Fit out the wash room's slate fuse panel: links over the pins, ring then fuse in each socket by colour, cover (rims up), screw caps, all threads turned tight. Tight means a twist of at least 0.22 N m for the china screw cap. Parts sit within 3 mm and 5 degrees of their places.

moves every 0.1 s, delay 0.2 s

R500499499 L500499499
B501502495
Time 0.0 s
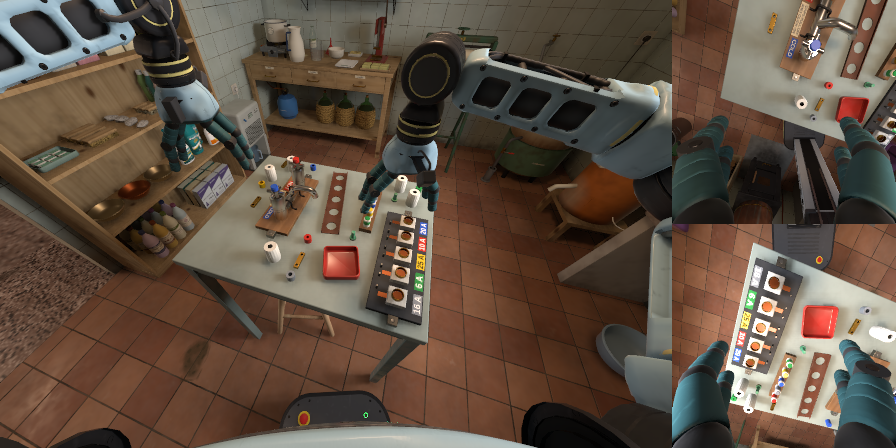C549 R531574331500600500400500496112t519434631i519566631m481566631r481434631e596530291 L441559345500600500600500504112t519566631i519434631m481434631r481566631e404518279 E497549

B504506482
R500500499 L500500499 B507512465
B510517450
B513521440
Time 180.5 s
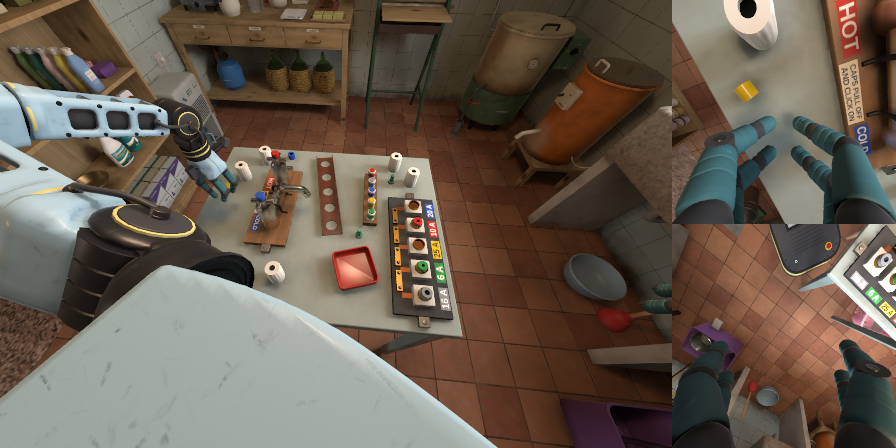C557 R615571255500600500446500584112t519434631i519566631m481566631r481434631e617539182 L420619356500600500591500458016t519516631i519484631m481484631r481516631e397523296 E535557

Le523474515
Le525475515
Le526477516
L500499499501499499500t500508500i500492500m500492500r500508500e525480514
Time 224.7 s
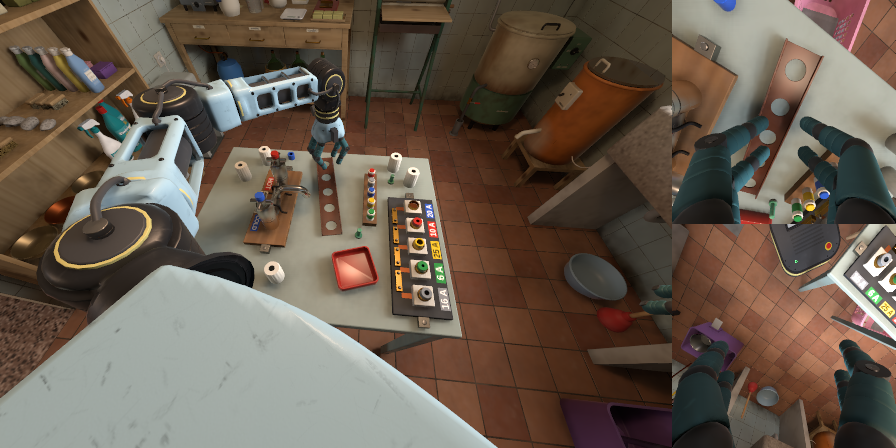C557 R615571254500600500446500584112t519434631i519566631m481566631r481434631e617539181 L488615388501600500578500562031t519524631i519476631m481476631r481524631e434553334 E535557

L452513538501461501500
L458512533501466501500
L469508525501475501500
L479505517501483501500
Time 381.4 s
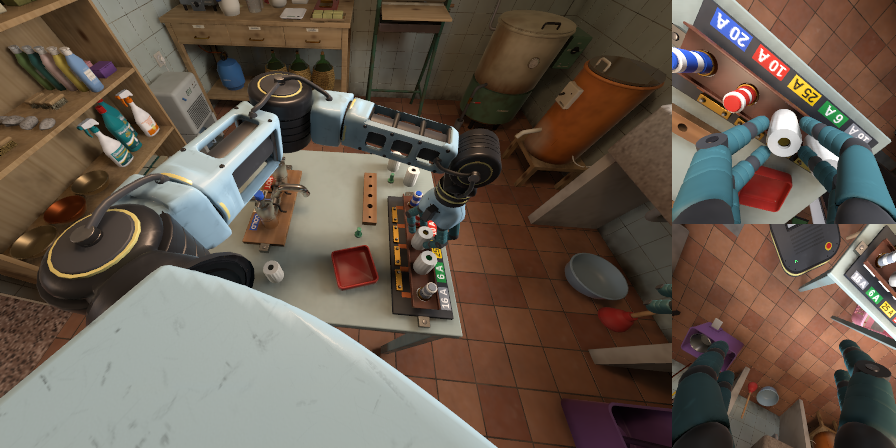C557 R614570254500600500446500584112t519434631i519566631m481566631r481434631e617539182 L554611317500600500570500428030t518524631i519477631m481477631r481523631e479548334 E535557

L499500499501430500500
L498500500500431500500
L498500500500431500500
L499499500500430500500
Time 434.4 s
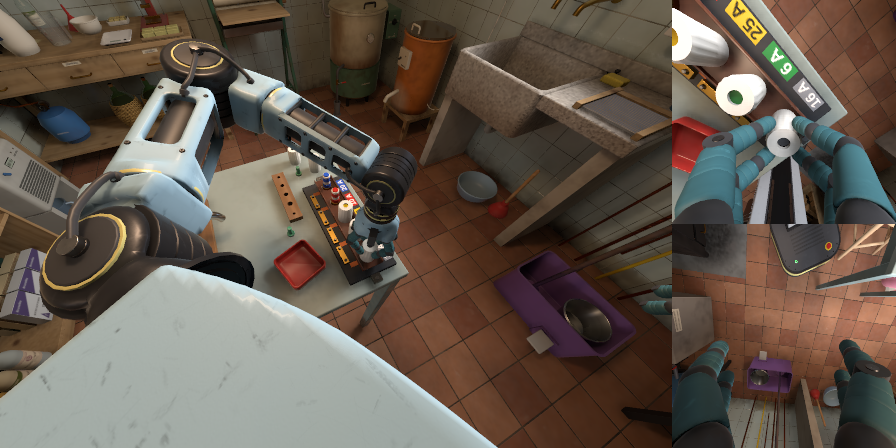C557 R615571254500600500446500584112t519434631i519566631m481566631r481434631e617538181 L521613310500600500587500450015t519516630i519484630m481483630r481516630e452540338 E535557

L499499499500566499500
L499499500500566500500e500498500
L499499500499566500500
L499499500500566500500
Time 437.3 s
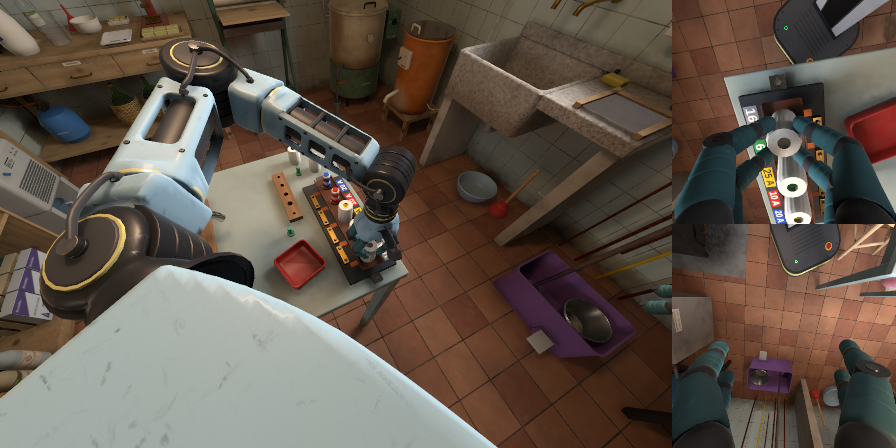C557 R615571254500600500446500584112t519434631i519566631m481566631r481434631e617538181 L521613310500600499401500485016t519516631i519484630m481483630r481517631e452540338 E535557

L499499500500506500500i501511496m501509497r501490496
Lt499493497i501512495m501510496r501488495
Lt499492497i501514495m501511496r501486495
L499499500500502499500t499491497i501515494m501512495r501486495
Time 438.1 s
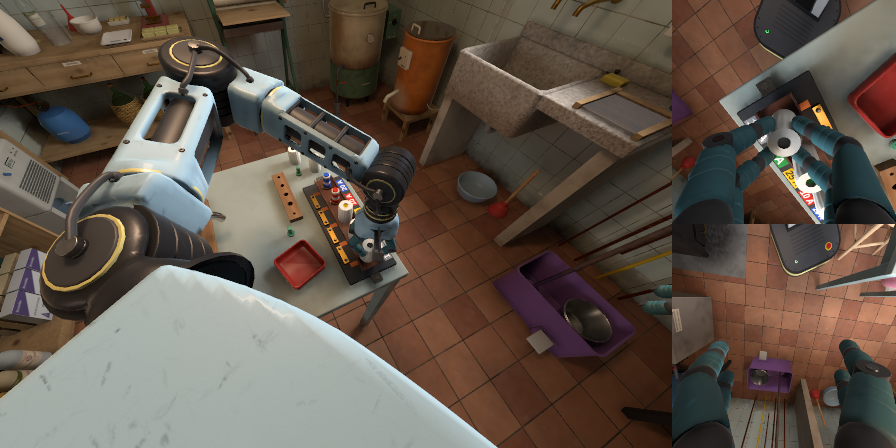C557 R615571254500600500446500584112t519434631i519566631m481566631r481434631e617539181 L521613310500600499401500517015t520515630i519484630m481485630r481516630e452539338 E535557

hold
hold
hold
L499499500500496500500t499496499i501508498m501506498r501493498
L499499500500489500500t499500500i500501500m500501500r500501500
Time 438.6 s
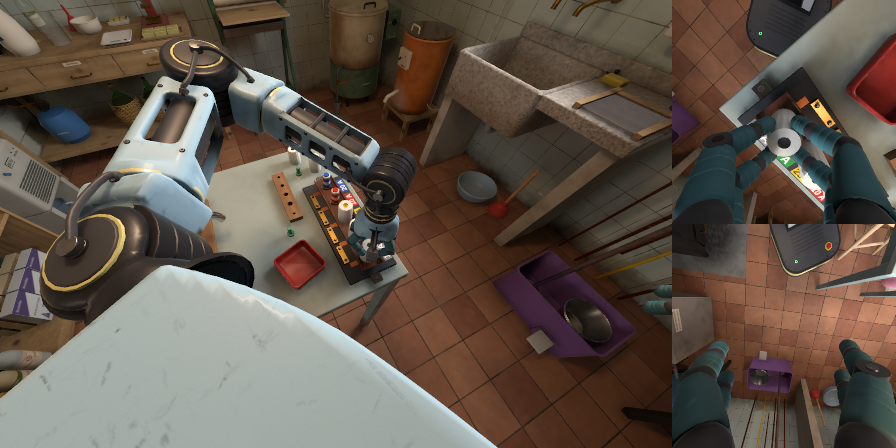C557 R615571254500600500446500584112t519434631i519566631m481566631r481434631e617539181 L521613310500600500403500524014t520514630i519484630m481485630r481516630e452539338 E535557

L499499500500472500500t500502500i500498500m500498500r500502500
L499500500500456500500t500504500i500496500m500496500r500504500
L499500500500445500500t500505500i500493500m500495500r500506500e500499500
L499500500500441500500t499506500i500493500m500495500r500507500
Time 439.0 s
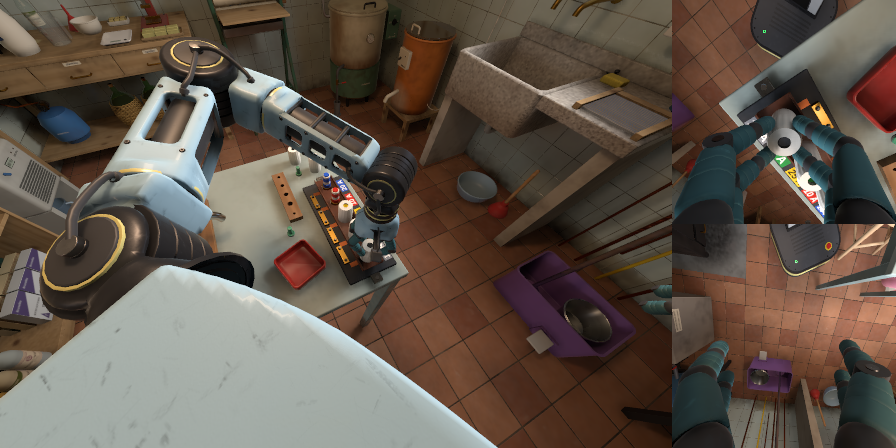C557 R615571254500600500446500584112t519434631i519566631m481566631r481434631e617539182 L521613310500600500400500503019t520518631i519483631m481482631r481518631e452540338 E535557

L499499499500440500500t499504500i500496500r500504500
L499499499501440500500i500499500
L498500499501440500500e500500500
L498500500501443499500
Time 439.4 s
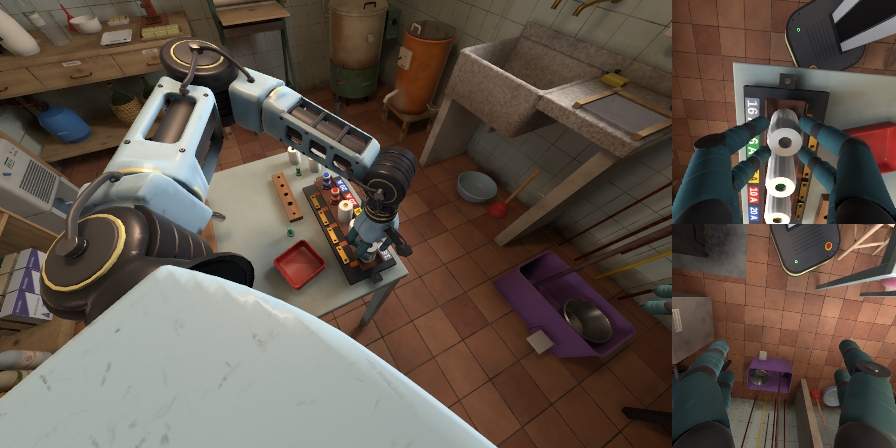C557 R615571254500600500446500584112t519434631i519566631m481566631r481434631e617538181 L521613310499600500429499430031t519524631i519476631m481477631r481524631e452540338 E535557

L499500500500460499500
hold
hold
L499499499500499500500
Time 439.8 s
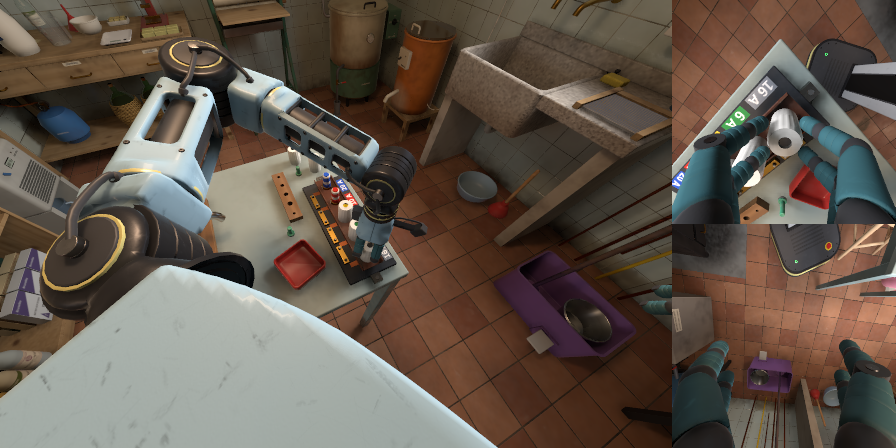C557 R615571254500600500446500584112t519434631i519566631m481566631r481434631e617538181 L521613310500600500472500404031t519524631i519476631m481476631r481524631e452540338 E535557

hold
hold
Lt500495500i500505500m500505500r500495500
L499500500500502500500t500499500i500502500m500502500r500498500
L499500500500512500500t500496499i500508498m500508498r500493498
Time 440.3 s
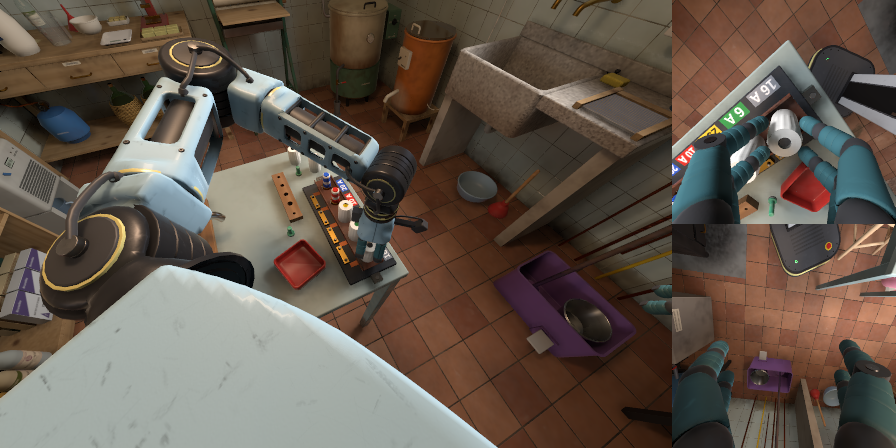C557 R615571254500600500446500584112t519434631i519566631m481566631r481434631e617538181 L521613310500600500474500403029t519523631i519477631m481477631r481523631e452540338 E535557

L499500500500523500500t500496500i500504500m500504500r500496500
L499500499500532500500
L499500499500537500500t500499501i500503501m500498501r500502501e501497500
L499500500500539500500t499499500i500505499m500503499r500495499
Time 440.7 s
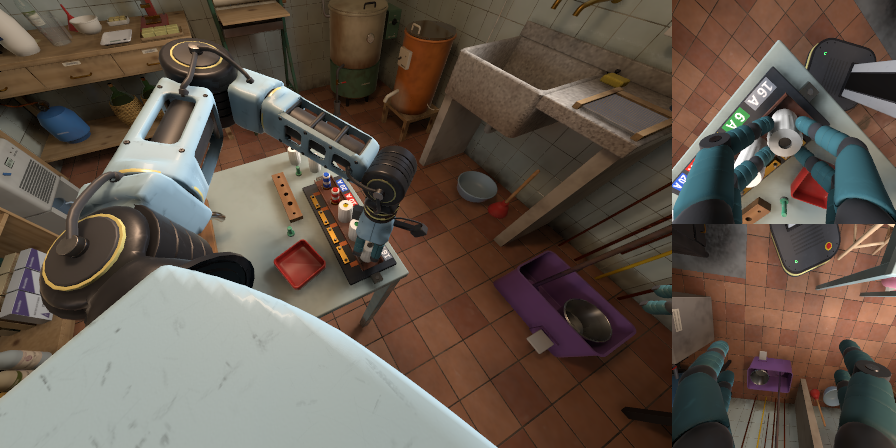C557 R615571254500600500446500584112t519434631i519566631m481566631r481434631e617538181 L521613310500600500453500412020t519518631i519482631m481482630r481520631e452540338 E535557

L499500500500538500500t499496498i500509496m500510496r500489496
L498499500500526500500t500493497i500511495m500513495r500487495
Lt500495498i500508497m500508497r500490497
Li500510496m500508497r500489496
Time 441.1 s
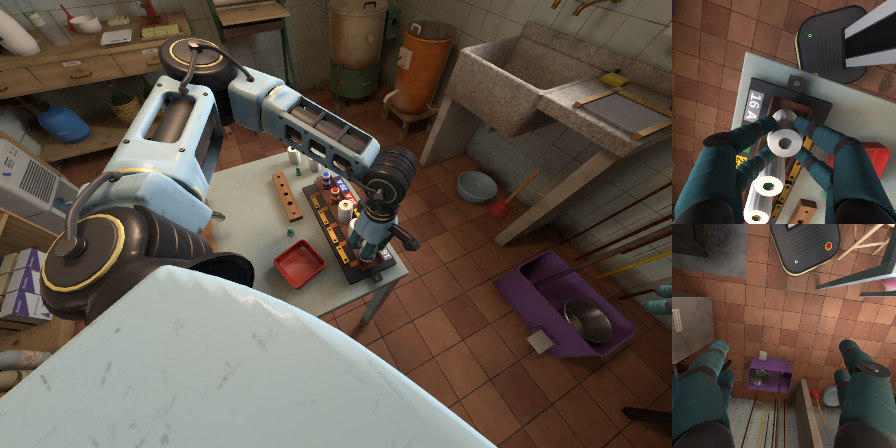C557 R615571254500600500446500584112t519434631i519566631m481566631r481434631e616538181 L521613310500600500421500439016t519516630i519484630m481485629r481519630e452539338 E535557

Lt499495498i500513495m500510496r500487495
L498499499500501500500t499494498i500514494m500511496r500486495
L498499499500503500500
L499499499500513500500
L499499500500522499500
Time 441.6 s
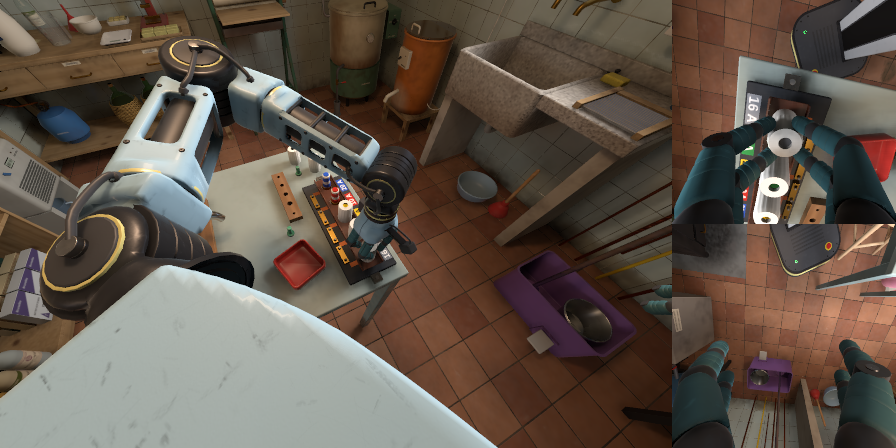C557 R614571254500600500446500584112t519434631i519566631m481566631r481434631e616538181 L520613310500600500419500442015t520515630i519484630m481486629r481518630e452539338 E535557

L498499500500520499500
L498499499
hold
hold
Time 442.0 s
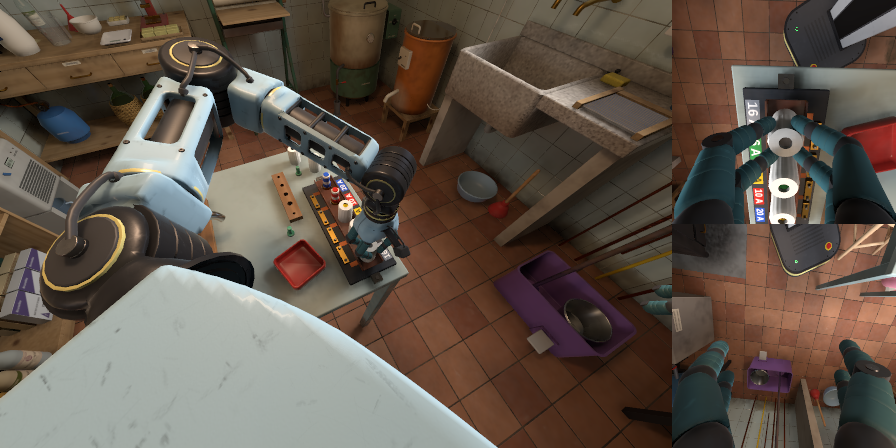C557 R614571254500600500446500584112t519434631i519566631m481566631r481434631e616538181 L521613310500600500409500459014t521514629i519484630m481487629r481517630e452540338 E535557

hold
Lt499497499i500511496m500508497r500489496
Lt499502500i500503499m500500499r500496499
Lt499509501i500494500m500491501r500505500
Lt499511502i500491501m500488502r500508501
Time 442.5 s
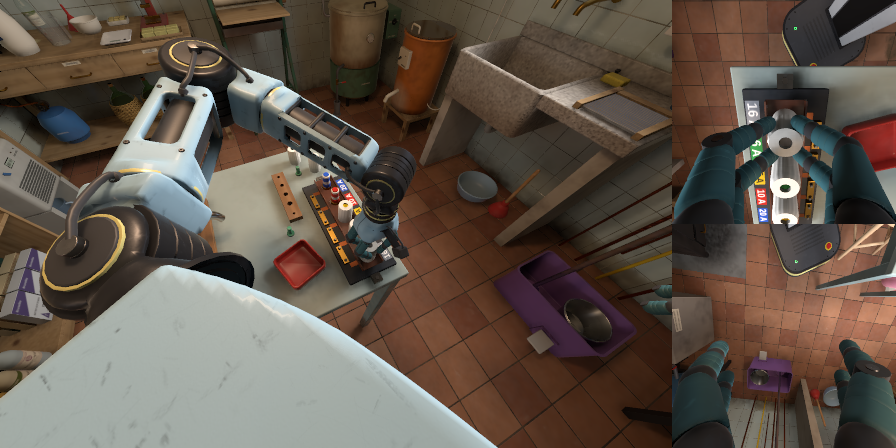C557 R614571254500600500446500584112t519434631i519566631m481566631r481434631e616538181 L521613310500600500409500460015t521515629i519483630m481487629r481517630e452540338 E535557

Lt499511502i500491501m500487502r500509501
L500499499500501500500t498505501m500490502r500506501
L500499500t498501500i500498500m500496500r500502500
Lm500499500
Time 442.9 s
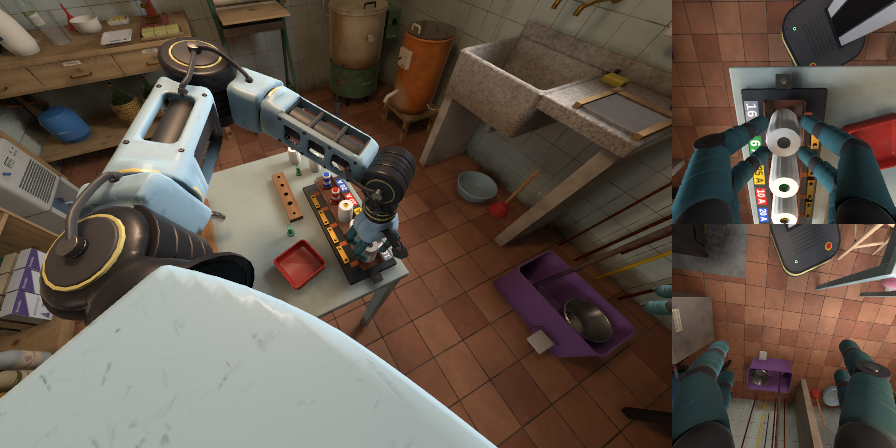C557 R615571254500600500446500584112t519434631i519566631m481566631r481434631e617538181 L521613310500600500408500460036t520526631i519474631m481474631r481525631e452539338 E535557

L499496500m500501500
L498491500
L496482504500495500500m500501500
L492474510500488500500
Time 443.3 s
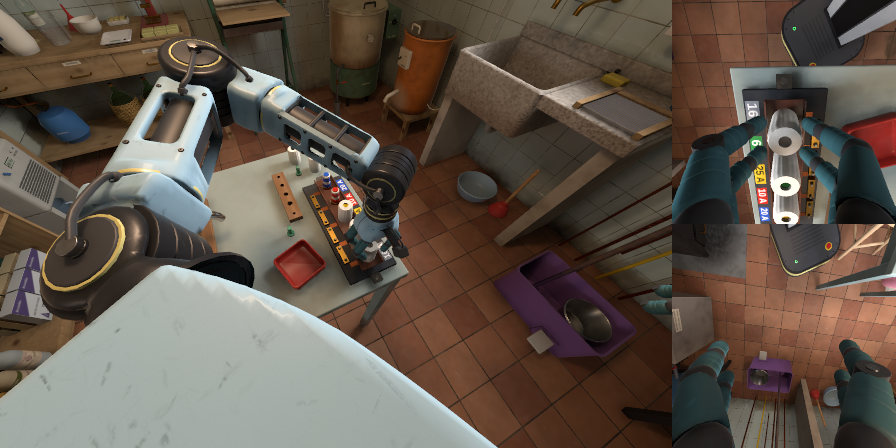C557 R615571254500600500446500584112t519434631i519566631m481566631r481434631e617538181 L521612310500600500408500461035t518526631i519474631m481474631r481526631e451539338 E535557

L486470521500477500500e477487495
L480470532500465500500
L473476543500454500500
L468484551500445500500
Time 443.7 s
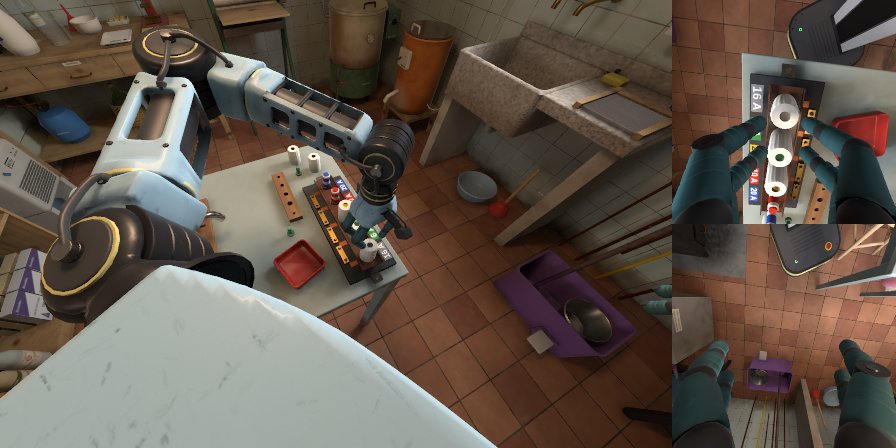C557 R615571254500600500446500584112t519434631i519566631m481566631r481434631e616538182 L517602316500600500420500440035t518526631i519474631m481474631r481526631e443535336 E535557

L465491557500440501500
L464497559500437501500
L464500559500436501500e472505489
L464501559501435501500e477504490
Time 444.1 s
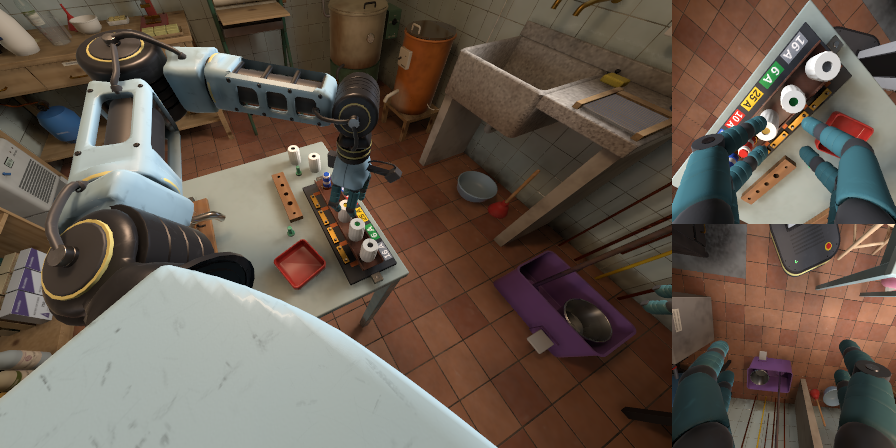C557 R615571254500600500446500584112t519434631i519566631m481566631r481434631e617538181 L506598335501600499478499403035t518526631i519474631m481474631r481526631e429537332 E535557

L464503559501435501500e483503492
L464507559501436501500
L464511559501437501500
L464515558501437501500
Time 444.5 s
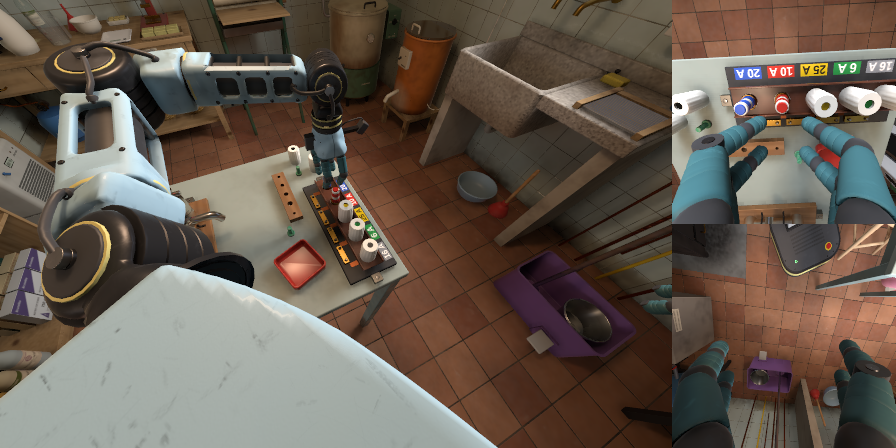C557 R615571254500600500446500584112t519434631i519566631m481566631r481434631e617538181 L494599356501600499553499416035t518526631i519474631m481474631r481526631e422539329 E535557

L465517558501438501500
L465519558501438501500
L465519558502438502500
L465519557502438502500e519504510
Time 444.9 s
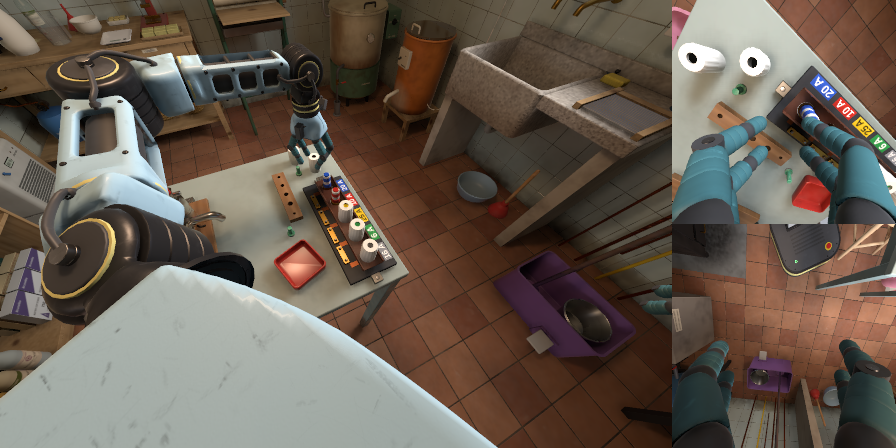C557 R615571254500600500446500584112t519434631i519566631m481566631r481434631e617538181 L482604377501600498597499476035t518526631i519474631m481474631r481526631e422541329 E535557

L467518554502441501500e523503511
L470516549502446501500
L476513540502456501500
L483509529502468501500
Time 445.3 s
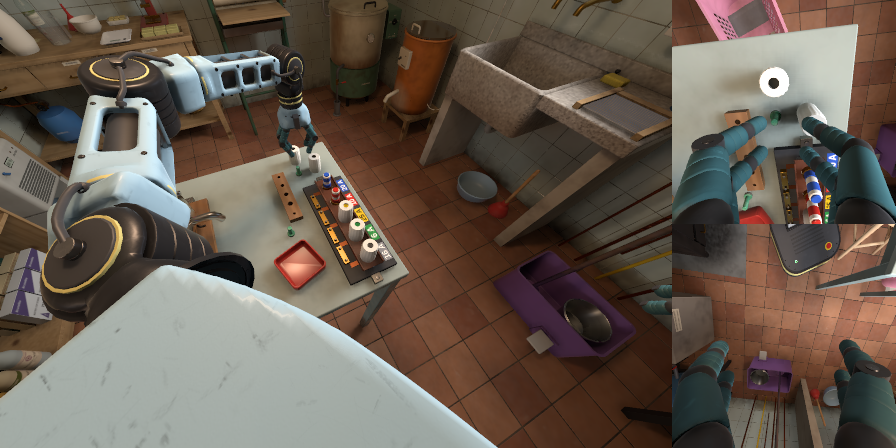C557 R615571254500600500446500584112t519434631i519566631m481566631r481434631e617538181 L470611396501600499589500546035t518526631i519474631m481474631r481526631e429543333 E535557

L490505517501481501500
L495502508501491501500
hold
hold
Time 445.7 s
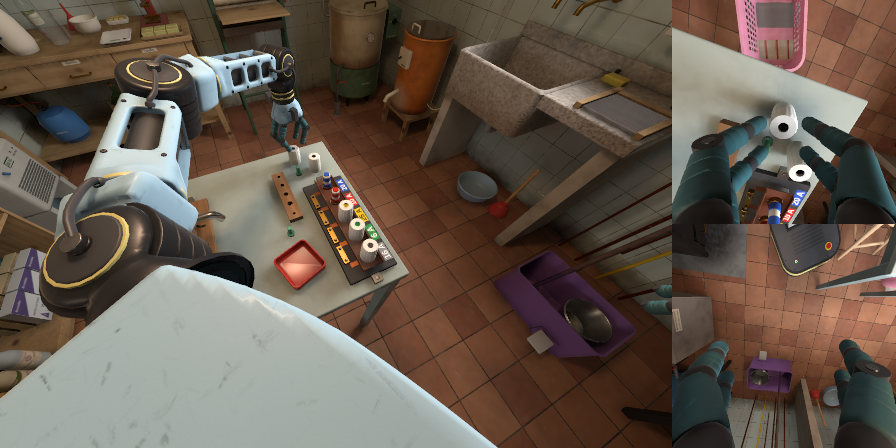C557 R615570254500600500446500584112t519434631i519566631m481566631r481434631e617538181 L465613404500600499571500570035t518526631i519474631m481474631r481526631e435544335 E535557

L500500499
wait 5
L500499498
hold
hold
hold
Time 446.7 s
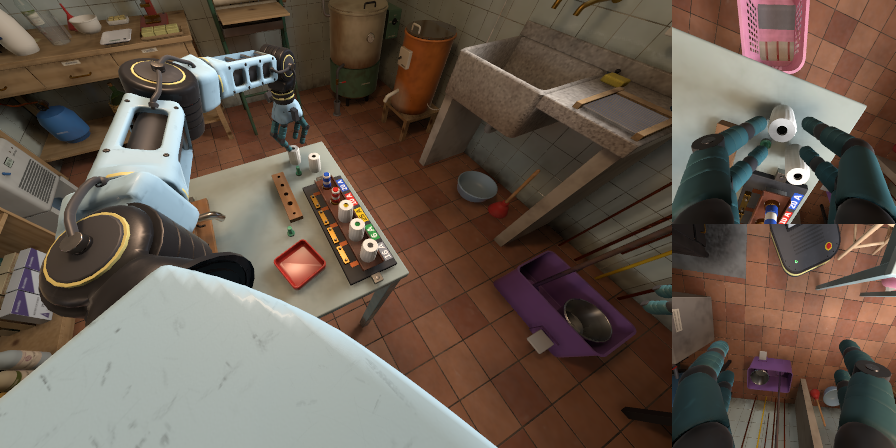C557 R615570254500600500446500584112t519434631i519566631m481566631r481434631e617538181 L465613404500600500571500570035t518526631i519474631m481474631r481526631e435544335 E535557

L500503498
L499507497
L499513496
L499516497
L499515497
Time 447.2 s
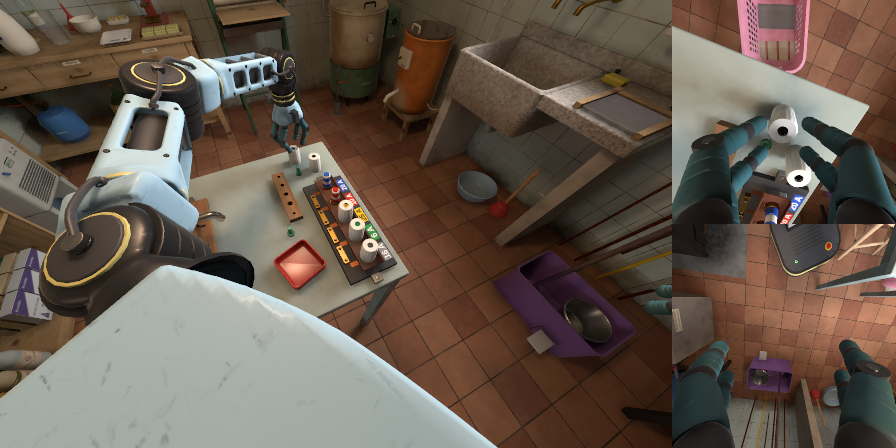C557 R615570254500600500446500584112t519434631i519566631m481566631r481434631e617538181 L465617404500600500571500571035t518526631i519474631m481474631r481526631e435545335 E535557

L499511498
L499506499
hold
hold
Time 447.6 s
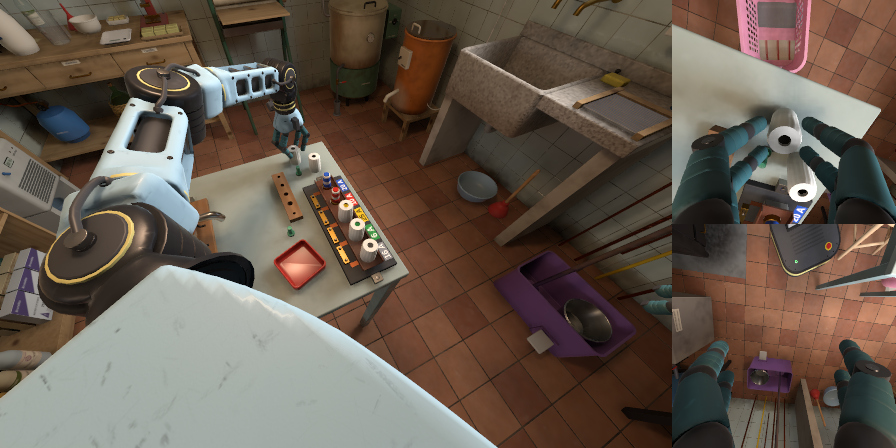C557 R615570254500600500446500584112t519434631i519566631m481566631r481434631e617538181 L465620404500600500571500570035t518526631i519474631m481474631r481526631e436547335 E535557

hold
Lt500494500i500505500m500506500r500494500
Lt500497500i500502500m500502500r500498500
Lt500495498i500508498m500508498r500492498
Lt500495500i500504500m500505500r500495500
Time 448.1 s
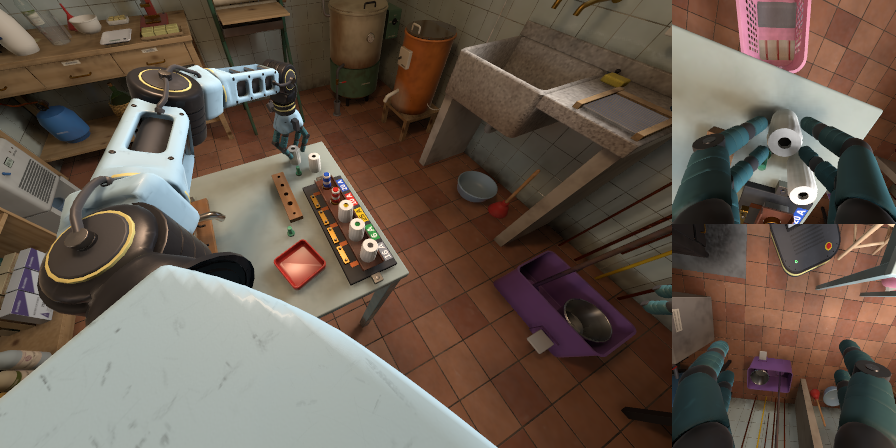C557 R615570254500600500446500584112t519434631i519566631m481566631r481434631e617538181 L465621404500600500571500570029t518522631i519477631m481477631r481523631e436547335 E535557

hold
Li500503501m500503501r500497501
Lt500502500m500499500r500496500
Lt500498500i500501500m500502500r500499500
